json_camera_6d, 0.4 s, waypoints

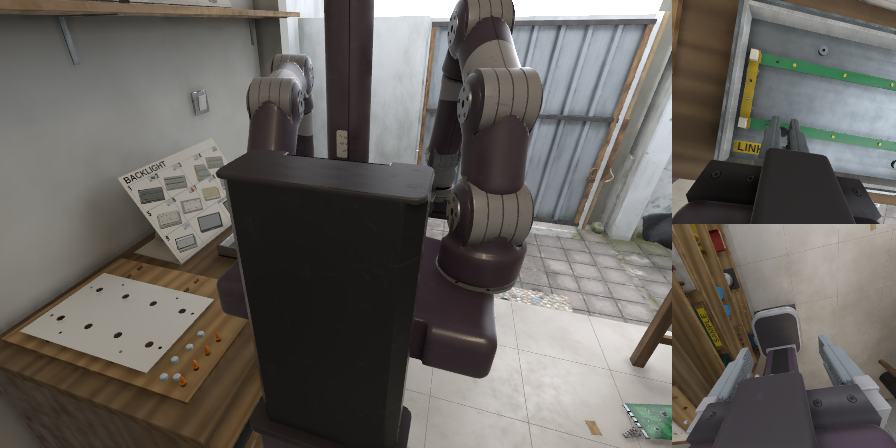R 243 39 903, 1 87 49, 95 15 -28, 94. L -174 30 1109, -38 74 56, 31 -47 83, 14. Base. Camera 637, -1 -87 -50
{"right": {"position": [0.243, 0.039, 0.903], "rotation": [0.319, -0.472, 0.822, 0.948, 0.148, -0.283], "gripper": 0.094}, "left": {"position": [-0.174, 0.030, 1.109], "rotation": [-0.872, -0.487, 0.051, 0.311, -0.471, 0.825], "gripper": 0.014}, "base": [0.000, 0.000, 0.000]}

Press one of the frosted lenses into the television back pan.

{"right": {"position": [0.243, 0.039, 0.903], "rotation": [0.319, -0.472, 0.822, 0.948, 0.148, -0.283], "gripper": 0.094}, "left": {"position": [-0.173, 0.031, 1.110], "rotation": [-0.872, -0.487, 0.051, 0.313, -0.474, 0.823], "gripper": 0.000}, "base": [0.000, 0.000, 0.000]}
